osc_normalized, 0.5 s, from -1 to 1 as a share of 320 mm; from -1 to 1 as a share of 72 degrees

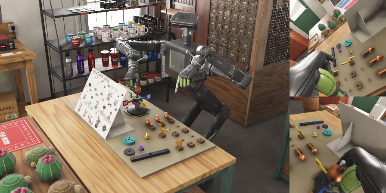R 471 78 168, -17 33 -93, 91 42 -2, 30, tips 14 15 124, 14 74 125, 6 45 63, -10 42 56, -22 42 51. L 372 415 273, 0 0 -100, -100 0 0, 72, tips 15 12 123, 15 -106 124, 6 -43 74, -10 -40 66, -22 -39 60. Base. Camera 1475 1688 1008, -50 -76 -42, -83 55 0

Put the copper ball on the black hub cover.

[0.000, 0.001, -0.083, 0.000, 0.000, 0.000, 0.66, -0.006, -0.069, 0.012, -0.008, 0.066, 0.015, 0.000, 0.000, 0.000, 0.001, -0.002, -0.001, 0.000, 0.000, 0.000, 0.000, 0.000, 0.000, 0.000, 0.000, 0.000, -0.49, 0.000, 0.000, 0.000, 0.000, 0.000, 0.000, 0.000, 0.000, 0.000, 0.000, 0.000, 0.000, 0.000, 0.000, 0.000, 0.000, 0.000, 0.000]
